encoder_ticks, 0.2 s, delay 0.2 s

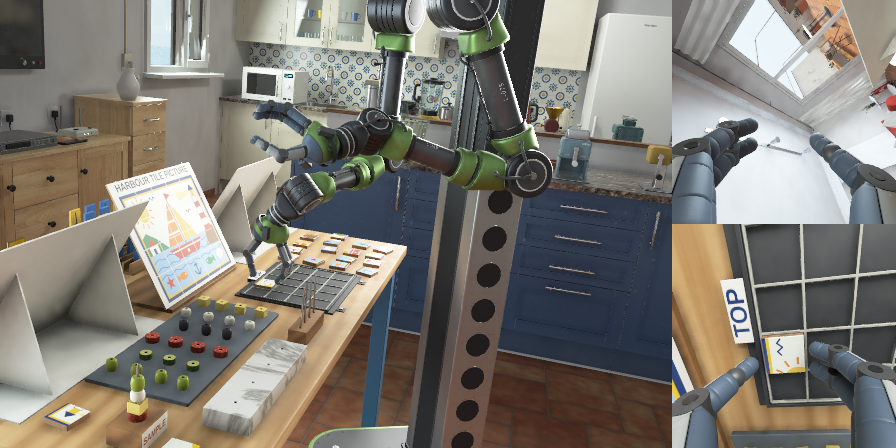R joints -41 -7 91 -42 -71 -101, 399 -40 37, 4 -1 -100, -88 47 -4, 53, tips 0 -36 145, 12 35 147, -12 35 147. L joints -3 -35 141 -51 -46 1, 463 273 443, 97 4 22, 12 76 -64, 54, tips 0 36 146, 12 -35 146, -12 -35 146. Torso joints 766. Base. Camera 578 1464 588, -22 -94 -26, -98 20 9
1577,1968,3083,1573,1238,896,53,0,-36,145,12,35,147,-12,35,147,2010,1653,3655,1470,1521,2059,54,0,36,146,12,-35,146,-12,-35,146,766,0,0,2048

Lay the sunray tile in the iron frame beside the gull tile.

1577,1966,3088,1574,1236,893,54,0,-36,145,12,35,147,-12,35,147,2010,1653,3654,1470,1521,2060,55,0,37,146,12,-36,146,-12,-36,146,769,0,0,2048
